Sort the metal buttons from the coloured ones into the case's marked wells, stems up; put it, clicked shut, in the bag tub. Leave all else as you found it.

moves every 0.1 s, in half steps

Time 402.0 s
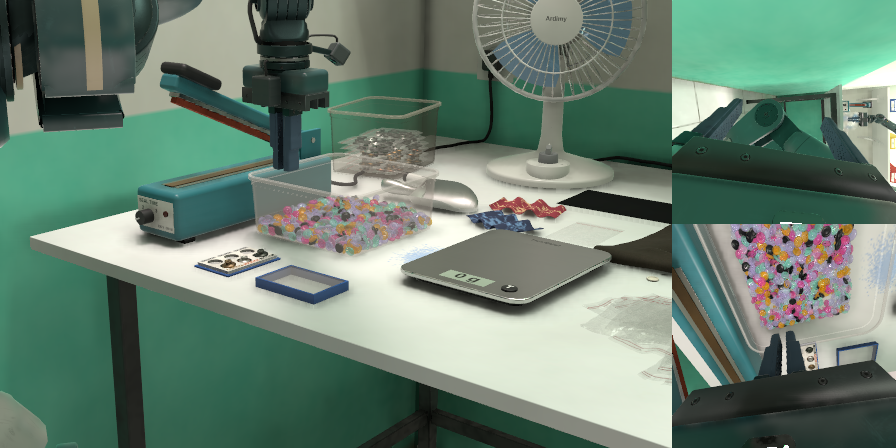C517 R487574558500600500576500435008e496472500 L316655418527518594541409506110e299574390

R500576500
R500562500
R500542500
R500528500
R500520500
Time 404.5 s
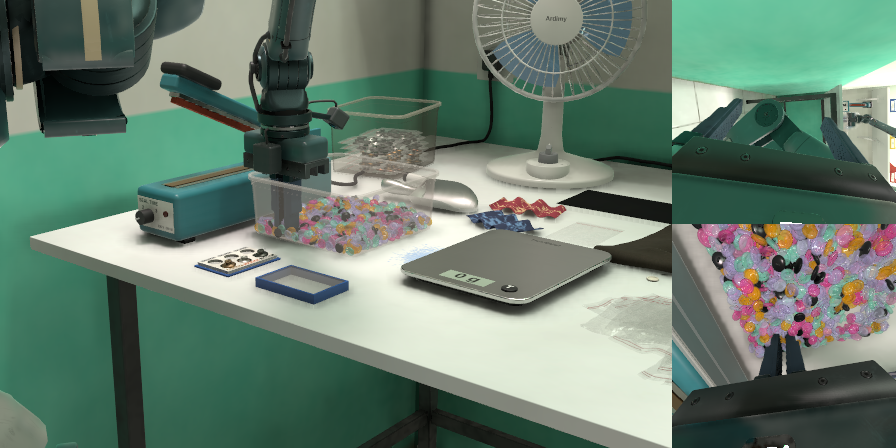C517 R487594558501600501576500435007e495482509 L316655418527518594541409506110e299574390

hold
R500488496
R500468496
R500452500
R507452503
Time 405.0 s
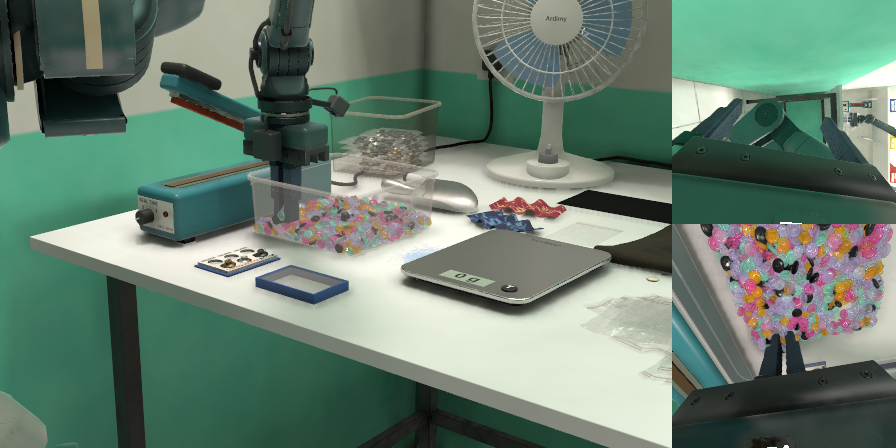C517 R487589558500600500576500435007e495478506 L316655418527518594541409506110e299574390

R526468516
R544486528
R556498536
R558504537
R539514526
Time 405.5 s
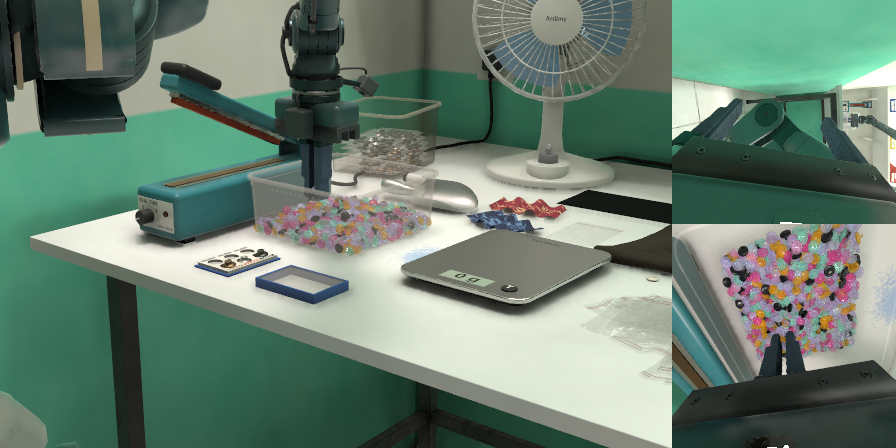C517 R498584565500600500576500435007e500483506 L316655418527518594541409506110e299574390

R517522512
hold
R500502500500500500519
hold
hold
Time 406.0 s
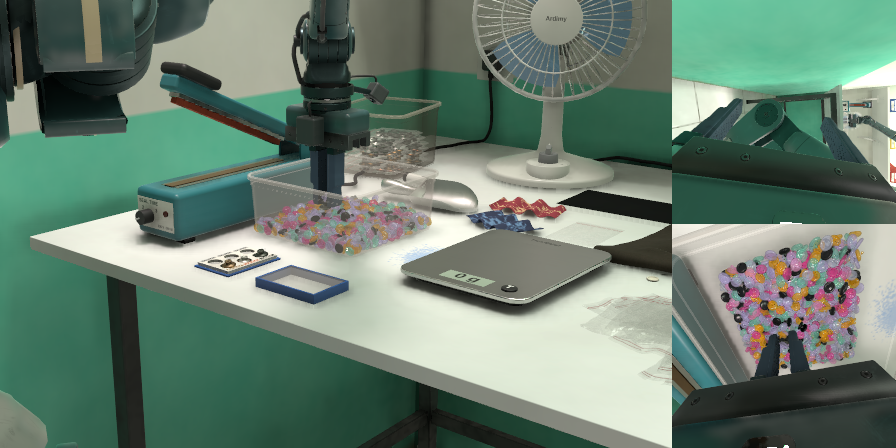C517 R500586567500600500576500435019e500485507 L316655418527518594541409506110e299574390

hold
hold
R500498500
R500494500
hold
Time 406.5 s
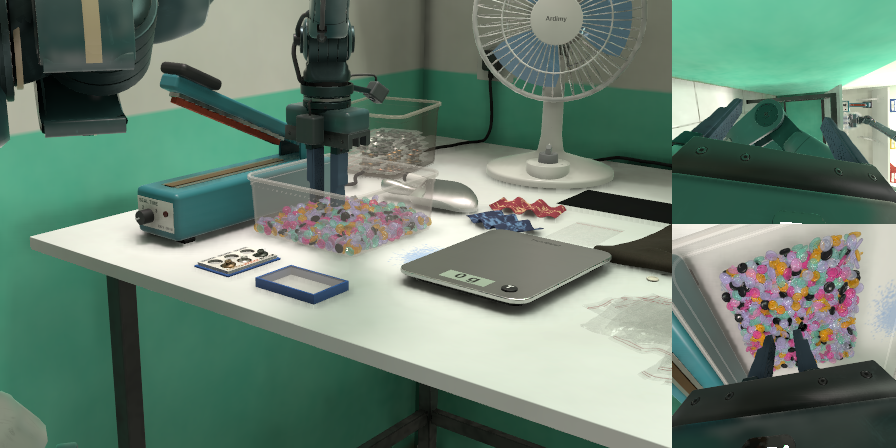C517 R500586567500600500576500435026e500485507 L316655418527518594541409506110e299574390

hold
hold
hold
hold
hold
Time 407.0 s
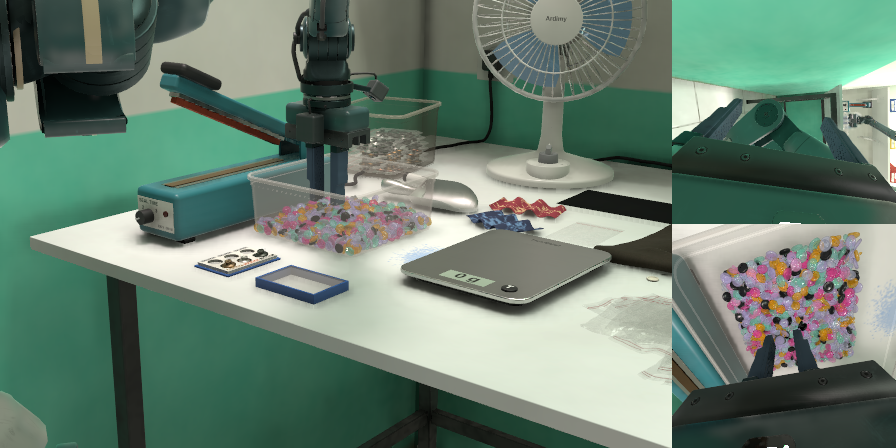C517 R500586567500600500576500435026e500485507 L316655418527518594541409506110e299574390

hold
hold
hold
hold
hold
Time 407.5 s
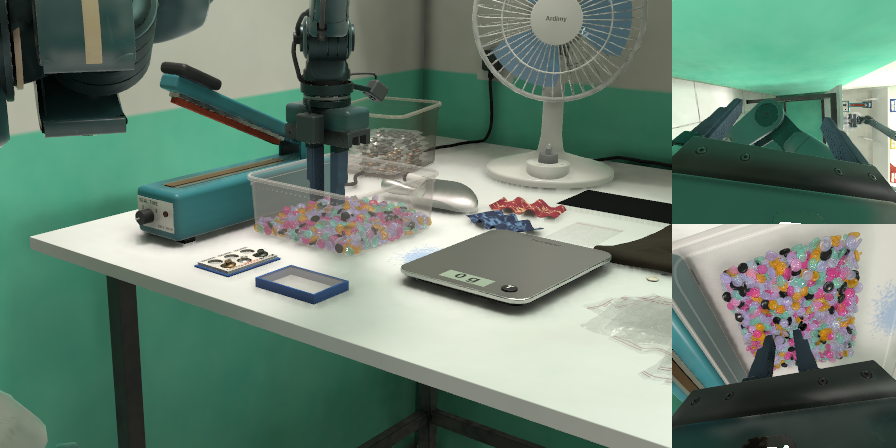C517 R500586567500600500576500435026e500485507 L316655418527518594541409506110e299574390

hold
hold
hold
hold
hold
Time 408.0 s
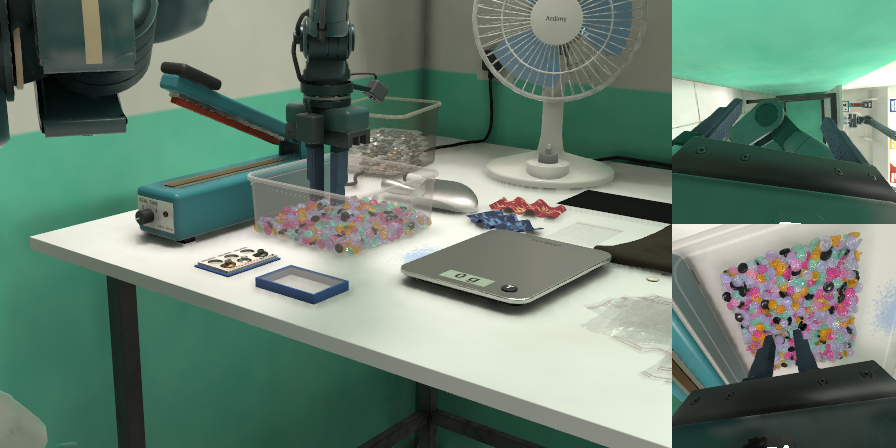C517 R500586567500600500576500435026e500485507 L316655418527518594541409506110e299574390

hold
hold
hold
hold
hold
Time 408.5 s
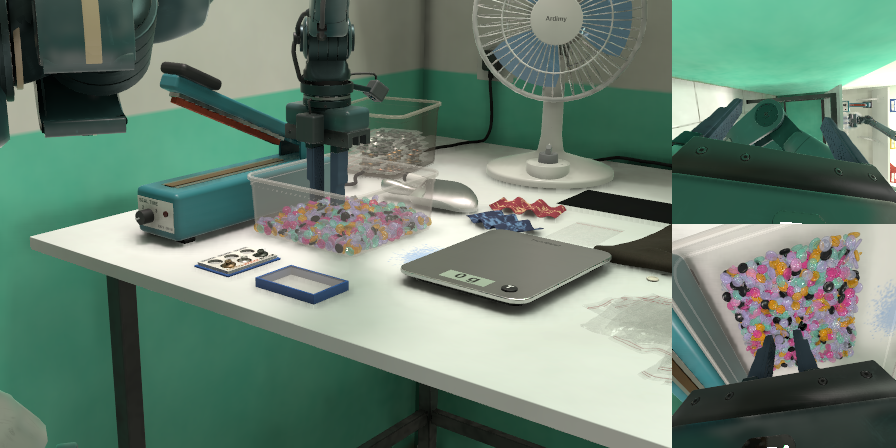C517 R500586567500600500576500435026e500485507 L316655418527518594541409506110e299574390

hold
hold
hold
hold
hold
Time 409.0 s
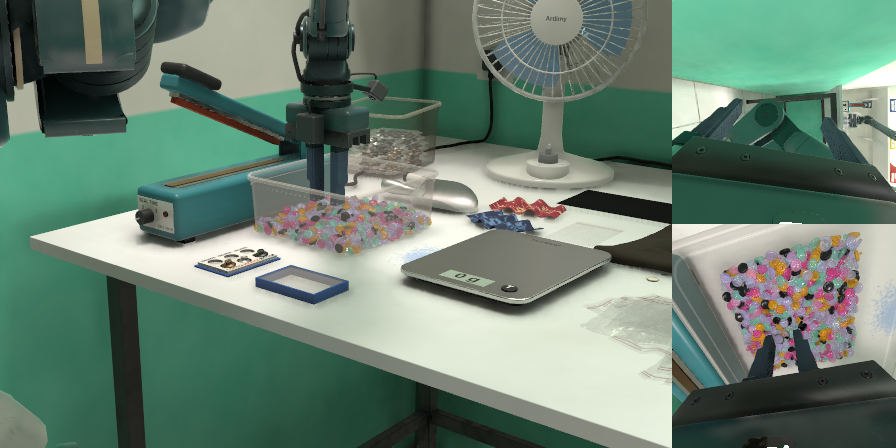C517 R500586567500600500576500435026e500485507 L316655418527518594541409506110e299574390

hold
hold
hold
hold
hold
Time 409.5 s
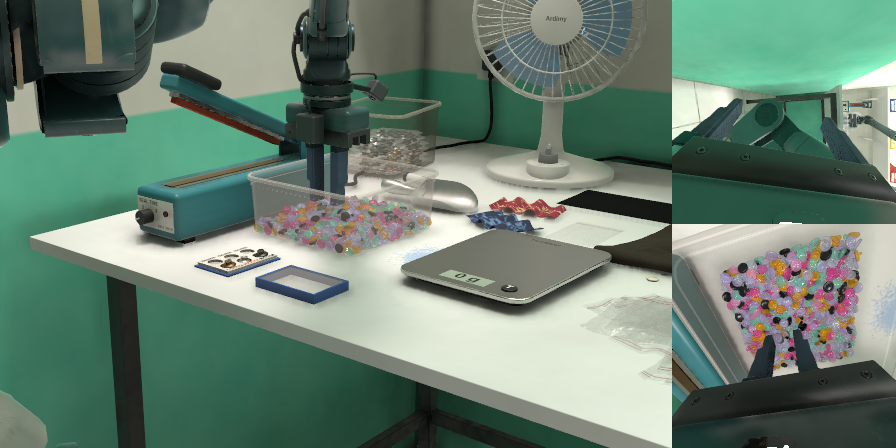C517 R500586567500600500576500435026e500485507 L316655418527518594541409506110e299574390

hold
hold
hold
hold
hold
